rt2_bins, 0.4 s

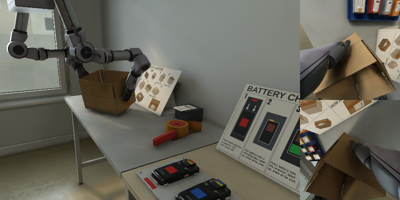R 422 -70 187, -33 93 -17, 19 -11 -98, 30, tips 56 104 74, 30 143 98, 5 154 100, -20 144 98, -44 122 85. L 344 127 187, 39 -91 -17, -6 -21 97, 31, tips 56 -104 74, 30 -143 96, 5 -155 100, -20 -145 98, -44 -122 85. Base. Camera -230 -1187 434, 59 76 -26, 79 -61 1

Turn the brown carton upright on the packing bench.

0 141 133 104 114 164 128 217 128 128 128 128 129 127 128 126 129 128 128 128 128 128 128 141 133 104 113 164 128 218 128 128 128 128 129 130 128 129 129 128 128 128 128 128 128 128 128 128
